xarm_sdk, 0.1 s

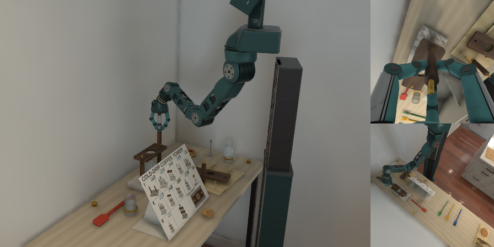R 476 -359 281, 0 0 -100, -93 38 0, 18, tips 0 -19 151, 14 8 151, -15 9 151. Base. Camera 82 1689 1094, 12 -93 -35, -99 -14 3
arm.set_servo_cartesian([476.2, -359.2, 280.6, -180.0, 0.0, -112.2])
arm.set_gripper_position(105)
arm.move_thumb(0.0, -18.5, 150.9)
arm.move_index(14.1, 8.1, 150.7)
arm.move_middle(-15.2, 8.8, 151.0)
base.move(0.0, 0.0, 0.0)

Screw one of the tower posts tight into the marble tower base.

arm.set_servo_cartesian([477.2, -360.0, 281.1, -180.3, 0.0, -86.0])
arm.set_gripper_position(113)
arm.move_thumb(0.0, -19.0, 150.6)
arm.move_index(15.2, 8.7, 150.2)
arm.move_middle(-15.3, 8.6, 151.1)
